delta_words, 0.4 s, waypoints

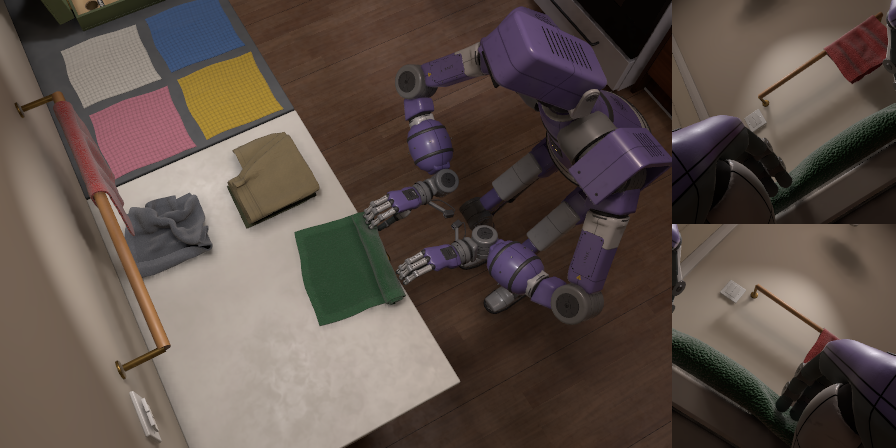R 103 1614 779, -74 53 -42, -47 -85 -24, 45, tips 15 17 124, 21 76 126, 4 77 125, -13 77 121. L 176 1614 640, -77 53 -36, 47 85 24, 45, tips 15 -17 124, 21 -76 125, 4 -77 125, -13 -78 121. Base. Camera 2415, 0 90 44, 100 0 0

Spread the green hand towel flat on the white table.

R up 2 near 1 tipaway 0 close 11t500505500i500494500m500495500r500495500 L left 2 up 2 near 1 close 9t500495500i500504500m500504500r500506500 B500500500
